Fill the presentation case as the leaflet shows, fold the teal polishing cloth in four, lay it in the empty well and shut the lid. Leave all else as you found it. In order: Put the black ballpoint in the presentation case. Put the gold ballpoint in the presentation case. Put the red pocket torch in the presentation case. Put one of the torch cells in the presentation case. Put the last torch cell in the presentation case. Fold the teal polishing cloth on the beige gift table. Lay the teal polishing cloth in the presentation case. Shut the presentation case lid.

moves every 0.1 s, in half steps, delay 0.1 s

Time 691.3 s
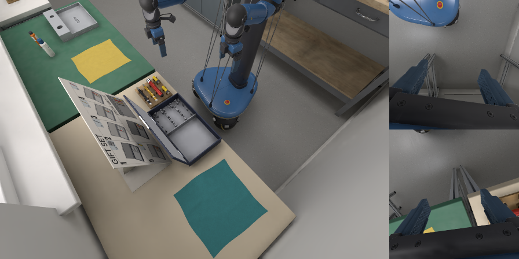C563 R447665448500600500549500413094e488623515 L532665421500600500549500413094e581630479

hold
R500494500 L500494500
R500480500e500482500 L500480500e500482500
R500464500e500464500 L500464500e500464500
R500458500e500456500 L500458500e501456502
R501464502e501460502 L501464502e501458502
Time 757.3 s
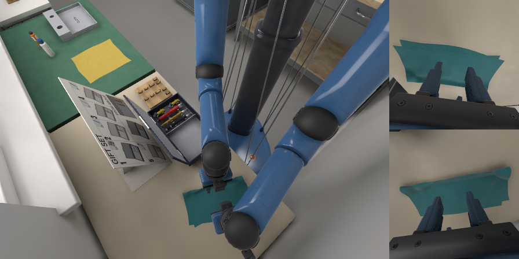C563 R511673279505598482596500526044e507623369 L517672258495598518404500474044e572606308

R503510500 L502508499
R506526500500498500500 L506526500
R507538502 L508538501501498502500
R507544502498498501500 L510544499
R504542502 L507542499
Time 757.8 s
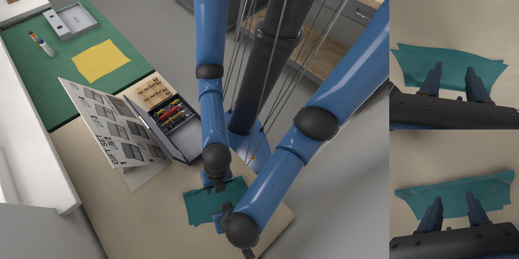C563 R513679279505598482596500527044e507623369 L519679258495598519404500473044e572606307

R503536500 L503536500
R503528500 L500530500
R501522502 L500522500
R498514501 L500514500
R500508503
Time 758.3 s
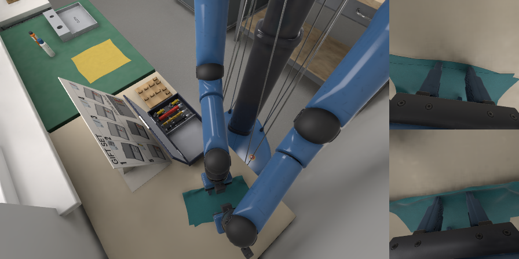C563 R513687279505598481596500528044e507623369 L519687258494598519404500473044e571604305

hold
hold
R498508501503500500490 L501506502500498500490
R498508501501500502490 L501506502500498500490
R498508501500500500490 L501506502500500500490
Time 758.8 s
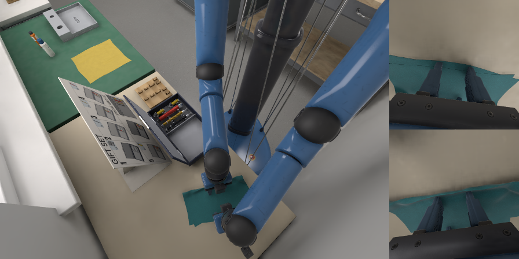C563 R513687279505598482596500528043e507623369 L519687258494598518404500472044e571605306

R498508501500500500490
R498508501500500500490
R498508501501500502490
R498508501501500502490 L500506500502500499490
R498508501500500500490 L500506500502500499490
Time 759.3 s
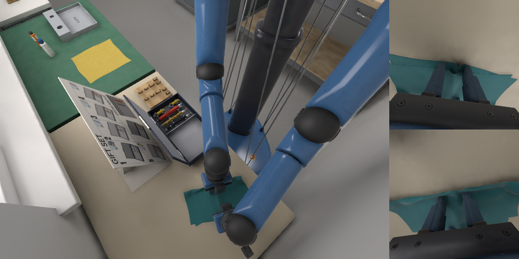C563 R513687279505598481596501528024e507623369 L519687258495598518404500472027e571604305

R498508501500500500490 L501506502501500502490
R498508501500500500490 L501506502501500502490
R498508501503500500490 L501506502500500500493
R498508501503500500493 L500506500502500499493
R498508501500500500494 L500506500502500499500
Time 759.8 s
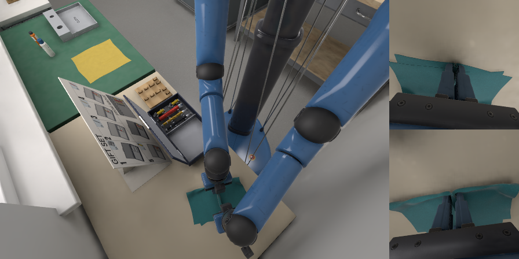C563 R513687279505598482596500528008e507623369 L519687258494598518404499472009e571604305

hold
hold
hold
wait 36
R498488501 L503486500
R498464501 L503462500
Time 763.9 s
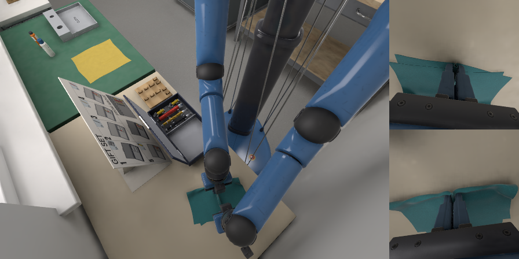C563 R513686279505598481596500528006e507623369 L519687258495598518404500472009e571605306

R500440500 L500438500
R501424502 L500424500
R501416502 L501416502
R501414502501498502500 L501412502
R504416502500494506500 L508414503498494504500
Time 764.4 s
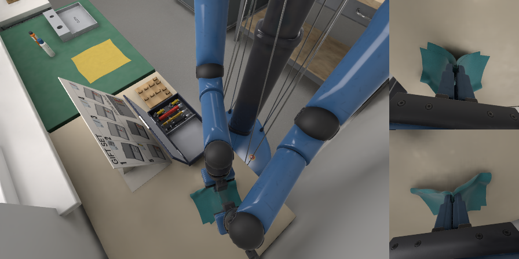C563 R513668279505598481596500528006e507623368 L519668258494598518404500472009e574608309

R508422503498486510500 L518420506495486510500
R518438508494472518500 L540438516492472518500
R529452512490462525500 L556452525488460523500
R536458517488458523500 L567458532488458523500
R538460517490458519495 L567458535490458519500
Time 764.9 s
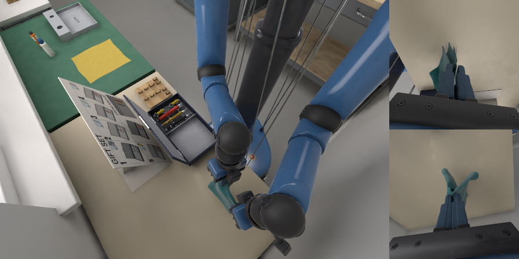C563 R518650281495597475585517549003e509623369 L529650262477597507415483451009e588618322

R539462514489460515500 L564462534492460515500
R536464514489462512500 L559464531491462513500
R530470511491468511500 L550468528491468511500
R525476508491476508500 L539474524494474508500
R515486505495486504500 L522486513497486505500
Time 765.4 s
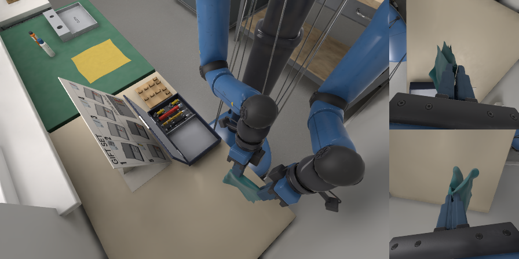C563 R528640284494593463561533572002e511624374 L544640270465593488439467428009e601624339

L508496503498496501500
hold
hold
hold
B499499499
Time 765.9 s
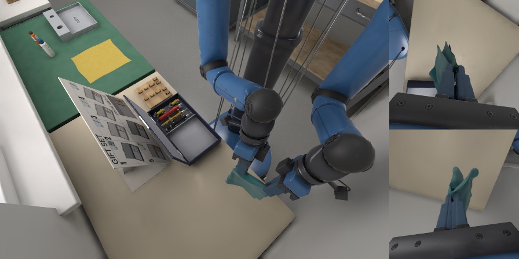C563 R529639285494592462558534574002e511624374 L546639271464592485442465426009e602624340

B494496497
B486490494
B479485491
B473480488
B466476485
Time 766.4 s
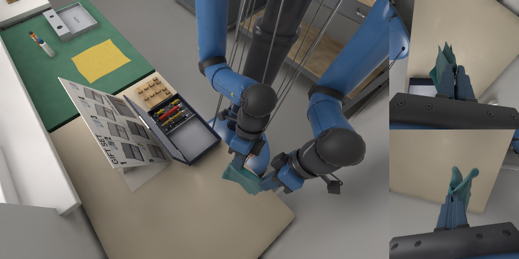C563 R525639293493592463559534573002e508624385 L542639279463592486441466427009e598624350

B461473483
B459471481
B457470480
B456469480
B456470481
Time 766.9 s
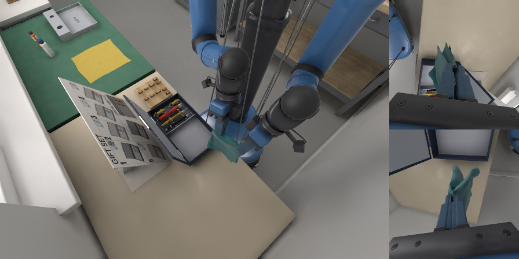C563 R512639323491592463564534569002e501624417 L528639308463592489436466432009e589624375

B458471481
R500500500 B461473482
B466476485
B472480487
B478484490
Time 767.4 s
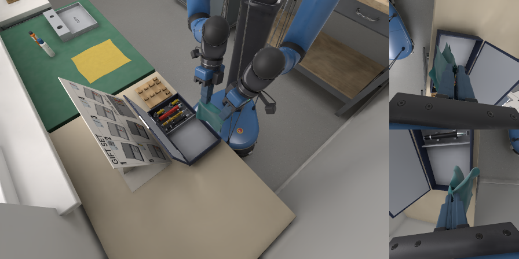C563 R502639353489592463569534564002e498624445 L517638337462592491431465436009e582624397

B485489493
B492494496
hold
hold
hold
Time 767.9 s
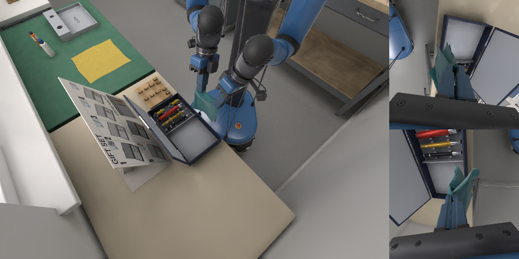C563 R499639360488592463570534563002e497624451 L514639344462592492430465437009e581624402

hold
hold
hold
hold
hold
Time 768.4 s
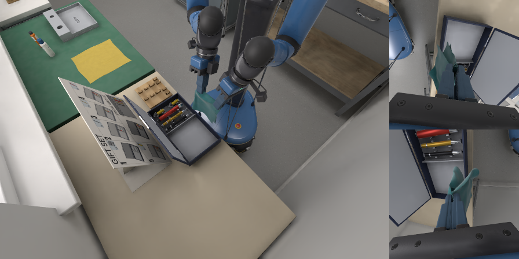C563 R499639360488592464570534563002e497624451 L514639344462592492430465437009e581624402

R517512501503502497500 L516514500503502497500
R532524507505504493500 L530528504506504492500
R539532509506506492500 L535534504508506491500
R538532507508506491500 L535530504506506492500
R522520504 L521518503503504495500
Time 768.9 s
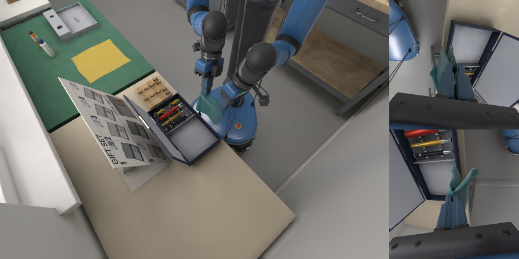C563 R506645361491594468574528561002e498624451 L520645344466594497426472438009e583624404

R507506502 L506506500
hold
L500500500
hold
hold
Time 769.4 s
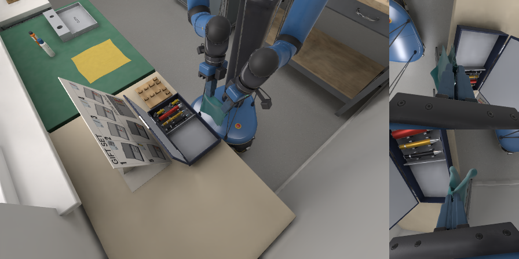C563 R508646361492595469575526561002e498624451 L522646344468595499425474439009e583624404

hold
hold
hold
hold
hold
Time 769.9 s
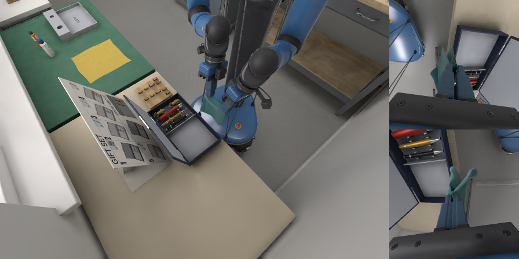C563 R508646361492595469575526561002e498624451 L522646344468595499425474439009e583624404

hold
hold
hold
hold
hold
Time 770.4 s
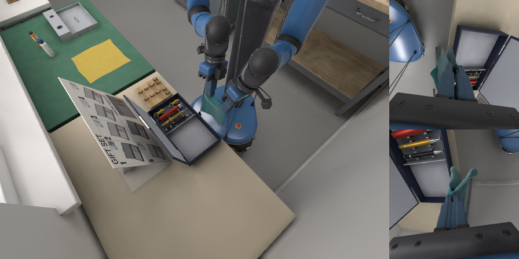C563 R508646361492595469575526561002e498624451 L522646344468595499425474439009e583624404

hold
hold
hold
hold
R487506488 L487506488
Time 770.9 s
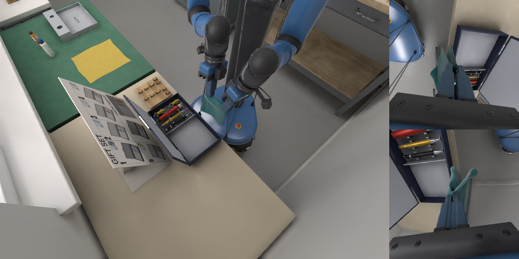C563 R508646361492595469575526561002e498624451 L522646344468595498425474439009e583624404

R471514475 L472514474
R460518466 L461520465
R456522461 L456522461
R455524460502502499500 L455524460500500497500
R456526464 L457526463502500496500
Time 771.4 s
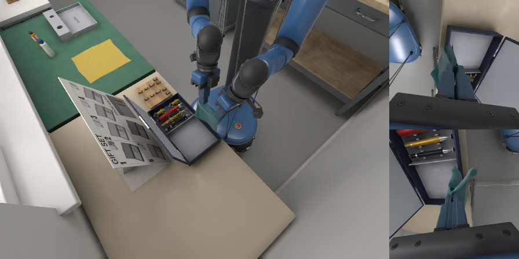C563 R499651353493595470575525561002e496623445 L513651336468595499425474439009e576623395

R458530467503500495500 L460530466503500495500
R460534469505500493500 L461534467505500493500
R463536469506500492500 L463536469506500492500
R463540469508500491500 L464538470508500491500
R465542472508500488500 L465542472509500489500
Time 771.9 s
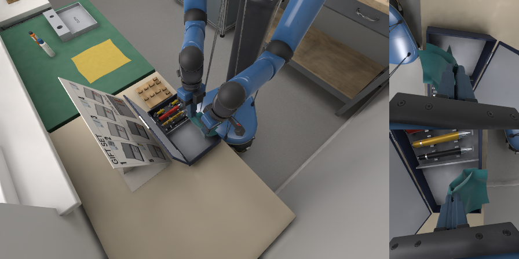C563 R488660344498597474576518562002e493620436 L502661327475597504423483438009e566618384

R467544473509500487500 L468544472508498488500
R469546476511500488500 L471544475509498487500
R472548479511500488500 L473548478509500487500
R476550481508500491500 L476550481508500491500
R480550486505500493500 L481550484503500495500
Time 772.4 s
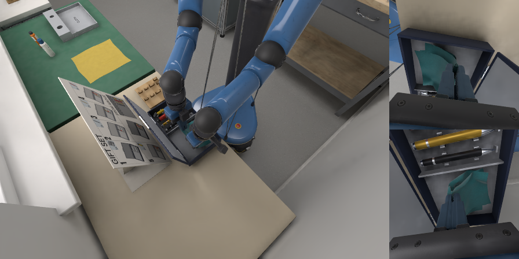C563 R479674337510598484577503563002e487615424 L493674320486598514422498437009e553608371

R485542489 L487542488
R491532492 L492532494500500500500
R496518498 L496516495
hold
hold
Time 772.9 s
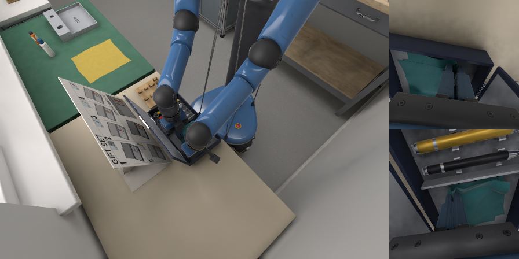C563 R476683335512598485578500563002e486613421 L490683318488598515422500437009e549603366

L501500502
R500500500500500500516 L500500500500500500509
hold
hold
hold
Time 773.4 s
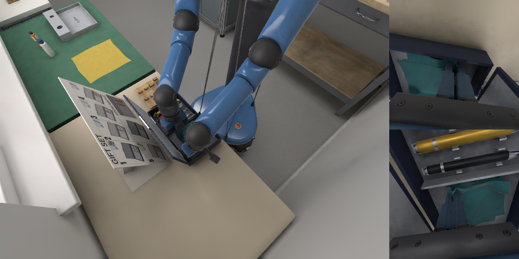C563 R476683335512598485578500563006e486613421 L490683318488598515422500437009e549604366

L501500502
hold
hold
hold
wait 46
R488478492 L489476491500500500504
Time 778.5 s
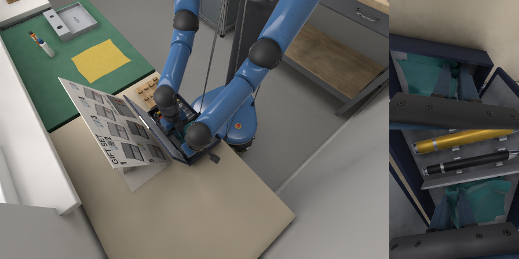C563 R476683335512598485578500563018e486613421 L490683318488598515422500437018e549604366

R478452487 L478452484497500500500
R479430500498500507500 L480434499494500502500
R484418519495502512500 L492424518491500505500
R481408533493504517500 L491414529488500505500
R472400538492504518500 L483410533487498506500
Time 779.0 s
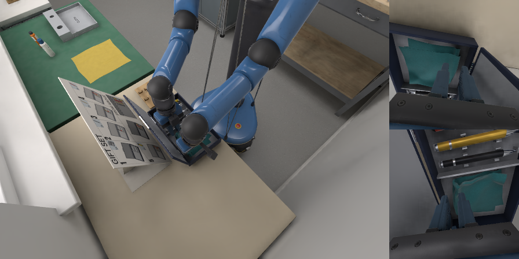C563 R471666335506598482578507562018e486615425 L486667318485598510423495437022e550608372

R454402532493504517500 L468412525487498503500
R439406524496504514500 L452418515490500501500
R429410516497504515500 L443420507492500499500
R425412514497506515500 L444420509490498498500
R417420514497506515500 L447420512489498499500
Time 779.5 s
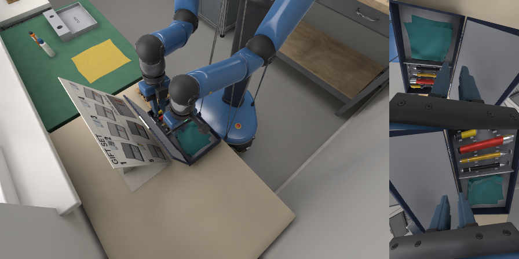C563 R456640343490597476578522558018e483615426 L475643323484599498423486437022e543604374

R409430507497504515500 L446422515490500501500
R399446500500504513500 L443434510490500501500
R393460492501504510500 L439452503492498499500
R395470488501504510500 L441478496493500498500
R405476487501504510500 L448498492494500500500
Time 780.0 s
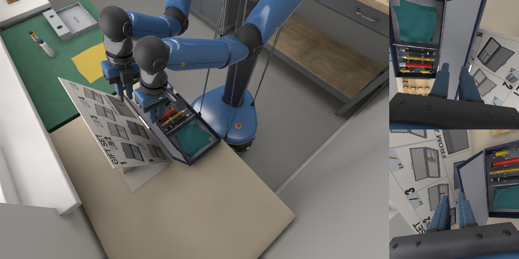C563 R429624343478595476577532555018e471608418 L459626325484598489424481438022e530594373

R426482490501502507500 L465508493
R445484495502502506500 L480512496498500501500
R472488498 L493508498
R492494499
hold
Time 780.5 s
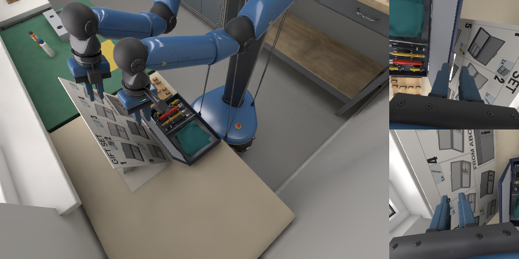C563 R414620341473594478577535554018e465603414 L452629323484598487424480438022e527591372

hold
L499514498
L499526498
L507528505497500503500
L517522514495500507500
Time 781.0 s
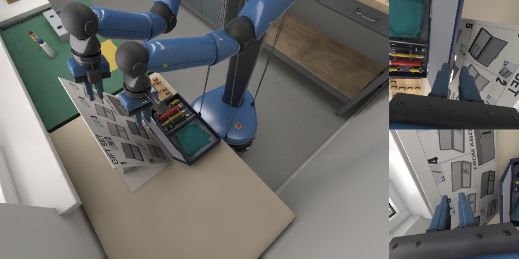C563 R414620341473594477577535554018e465603415 L452632323484598487424479438022e529593373

L531508526492500509500
L544494536489500512500
L556492544487500516500
L563496549486500517500
L564506553486500517500
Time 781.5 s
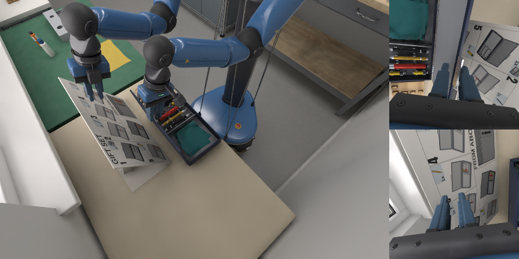C563 R414620341473594477577535554018e465603415 L463633332472593477428464441022e545610385

L563514551486500517500
L562522550486500517500
L559530547486500517500
L555538545486500517500
L552546542486500517500
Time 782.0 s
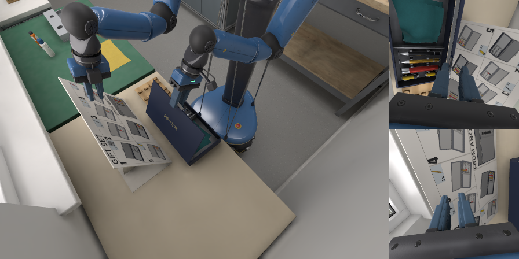C563 R414620341473594477577535554018e465603415 L480639346457583465435445447022e573623402

L548554538486500517500
L543560534486500517500
L536566530486500517500
L533570527486500517500
L525568520486500517500
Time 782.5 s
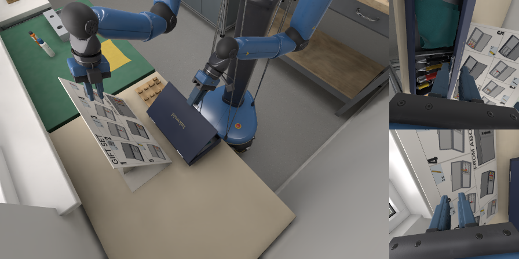C563 R414620341473594477577535554018e465603415 L492655355445570455446429456022e599624415

L519566516487500516500
L512560511488500513500
L508552506491500511500
L505544503492500509500
L503536503494500508500
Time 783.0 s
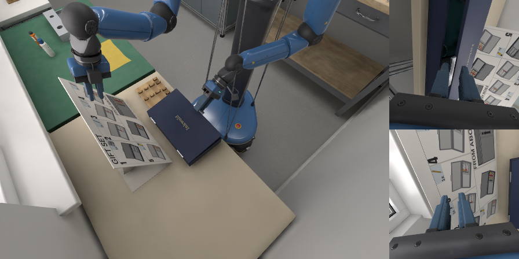C563 R414620341473594477577535554018e465603415 L496672359437557448456418464022e607622417

L500526503497500505500
L500518503498500504500
L500510500
hold
hold
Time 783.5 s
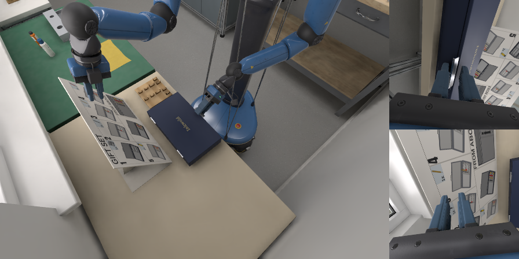C563 R414620341473594477577535554018e465603415 L496677359434553446459415466022e606623417

hold
hold
hold
L500498500
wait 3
L513492509500500500518
L524480519500500497500
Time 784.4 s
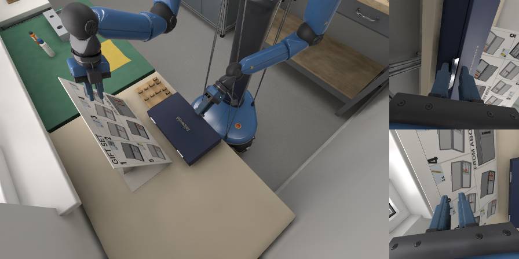C563 R414620341473594477577535554018e465603415 L497677360434553446459415466022e608622417

L530464522506500492500
L530450522511500485500
L527444522514500483500
L523440520517500480500
L523440520519500479500
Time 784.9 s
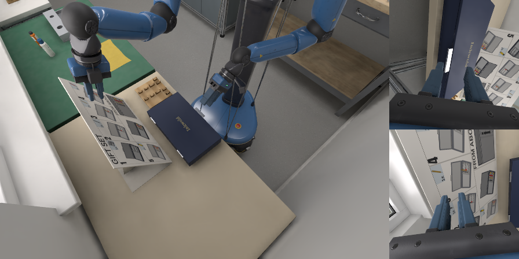C563 R414620341473594477577535554018e465603415 L505663366443567452448425458040e614620419

L521442519517500480500
L519450516513500484500
L515462514509500487500
L508480506506500492500
L501494502
